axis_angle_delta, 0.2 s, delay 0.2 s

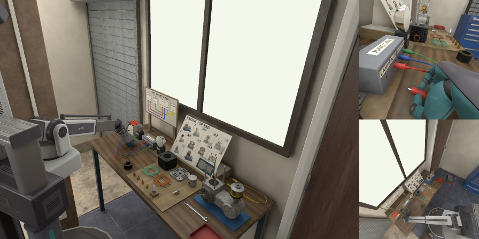R 724 -49 774, 37 -33 -87, -62 -78 3, 0, tips 18 35 104, 19 59 104, 7 33 77, -8 29 70, -17 31 62. Base. Camera -615 -978 1729, 84 35 -40, 40 -92 4

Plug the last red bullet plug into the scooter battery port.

position: 0.1 0.0 1.9; gripper: 0.0; thumb: 0.0 0.2 -0.1; index: 0.0 -0.3 -0.2; middle: 0.0 0.0 0.1; ring: 0.0 0.0 -0.1; little: 0.1 0.0 0.2
base: 0.0 0.0 0.0
